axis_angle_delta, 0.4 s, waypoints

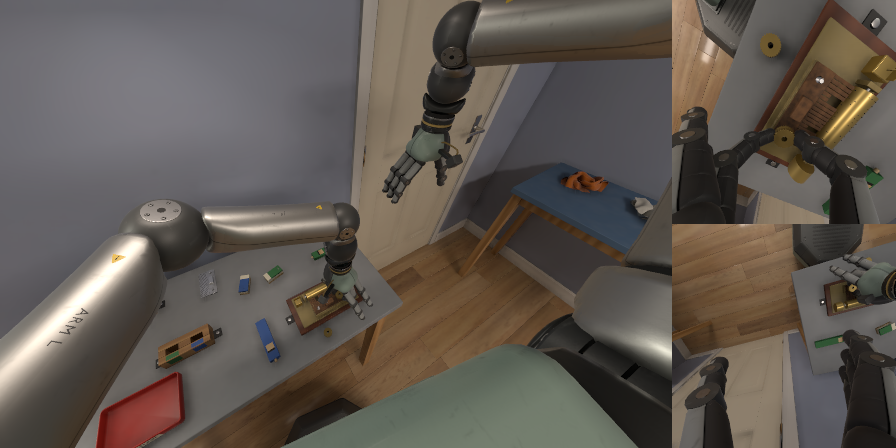R 501 -379 350, 0 0 -100, 0 100 0, 126, tips 0 -75 145, 23 74 147, 0 74 147, -23 74 147. L 431 -148 60, 0 0 -100, 80 60 0, 18, tips 0 19 144, 23 -89 140, 0 -16 146, -23 -90 139. Base. Camera 131 -30 689, 66 -23 -71, -34 -94 0

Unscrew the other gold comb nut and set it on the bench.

right position: 0.0 0.0 0.1
left position: 0.0 0.0 0.4; rotation: 0.01 0.00 1.00 15.9; gripper: 0.3; thumb: 0.0 -1.5 -0.6; index: 0.0 0.7 0.3; middle: 0.0 2.5 -1.1; ring: 0.0 0.1 0.1
base: 0.0 0.0 0.0
